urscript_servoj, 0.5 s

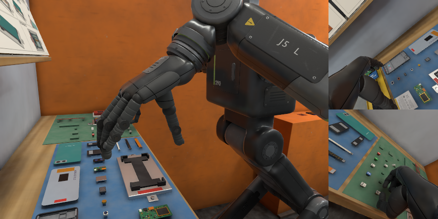R joints 57 82 -78 138 29 -61 74, 369 -295 26, 5 0 -100, 100 -2 5, 4, tips 17 33 106, 18 61 108, 6 43 74, -10 41 66, -21 39 59. L joints 46 64 -19 126 61 -95 40, 431 318 187, 0 0 -100, -100 0 0, 96, tips 15 12 123, 21 -106 124, 4 -106 125, -13 -107 122, -28 -104 102. Torso joints 266. Base. Camera 503 635 316, -30 -93 -23, -95 30 3
servoj([0.9945, 1.4379, -1.3642, 2.4101, 0.5086, -1.0572, 1.2879]) # right
rq_move(245) # right
set_thumb([0.017, 0.033, 0.106]) # right
set_index([0.018, 0.061, 0.108]) # right
set_middle([0.006, 0.043, 0.074]) # right
set_ring([-0.010, 0.041, 0.066]) # right
set_little([-0.021, 0.039, 0.059]) # right
servoj([0.7994, 1.1117, -0.3377, 2.1905, 1.0701, -1.6599, 0.6990]) # left
rq_move(0) # left
set_thumb([0.015, 0.012, 0.123]) # left
set_index([0.021, -0.106, 0.124]) # left
set_middle([0.004, -0.106, 0.125]) # left
set_ring([-0.013, -0.107, 0.122]) # left
set_little([-0.028, -0.104, 0.102]) # left
set_torso([0.266])
set_base([0.000, 0.000, 0.0000])

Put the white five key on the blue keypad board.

servoj([1.0387, 1.4194, -1.4792, 2.3793, 0.4353, -1.0240, 1.3344]) # right
set_thumb([0.018, 0.033, 0.106]) # right
set_base([0.000, 0.000, 0.0001])
